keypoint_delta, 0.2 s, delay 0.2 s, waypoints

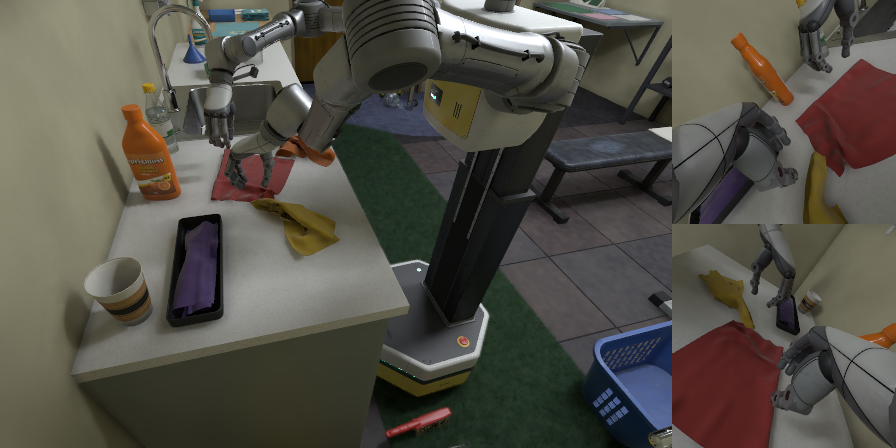R -299 487 913, 0 100 -4, -9 -4 -100, 34, tips 15 26 134, 25 76 135, 6 76 135, -12 76 131. L -190 491 714, -3 100 0, 99 3 -11, 36, tips 14 -24 134, 24 -77 135, 7 -77 135, -12 -77 131. Base. Camera 1505, 2 66 75, 100 -3 0

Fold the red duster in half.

R491495523499497518497503510t500500500i500500500m500500501r500499500 L481490498499501488497499520t500500500i500500500m500500500r500500500 B500500500
